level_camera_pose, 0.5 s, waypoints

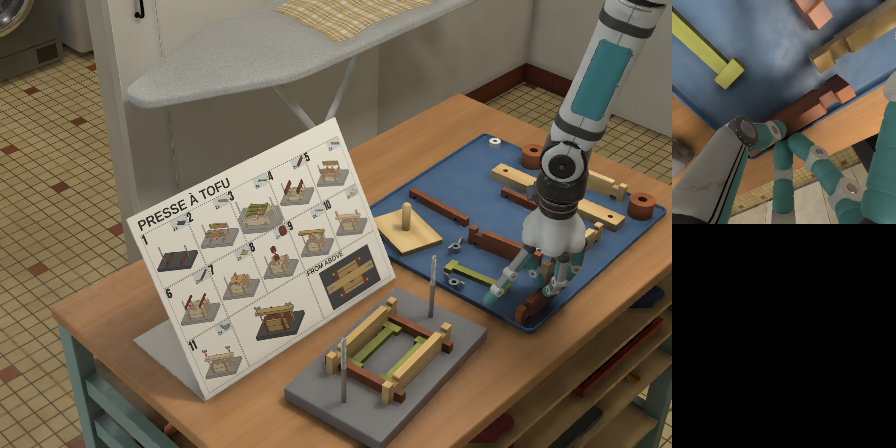R 341 1033 1259, 0 100 0, 73 0 -68, 7, tips 0 -11 147, 113 -36 129, 7 9 147, -7 9 147, -113 -36 129. Base. Camera 1086, 0 59 81, 100 1 0
R585758565500600500573500432007t500500500i500500500m500500500r500500500l500500500 B500500500

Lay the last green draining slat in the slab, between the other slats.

R588759567500600500574500432006m499500500r501500500
